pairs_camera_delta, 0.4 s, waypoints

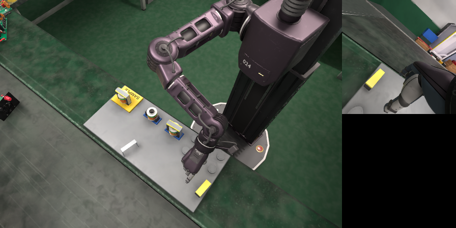R 83 195 772, 5 52 85, -67 65 -36, 50, tips 13 -4 105, 13 82 105, 5 37 62, -8 34 55, -18 32 50. Base. Camera 1617, 0 -48 -87

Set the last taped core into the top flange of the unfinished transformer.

position x=+30 y=+50 z=-5 rotation rx=+2.3 ry=-1.5 rz=+3.1 grip=-1 thumb thumb_x=+0 thumb_y=+0 thumb_z=+0 index index_x=+0 index_y=+0 index_z=+0 middle middle_x=+0 middle_y=+0 middle_z=+0 ring ring_x=+0 ring_y=+0 ring_z=+0 little little_x=+0 little_y=+0 little_z=+0 | base forward=-1 left=+0 turn_left=+0.0
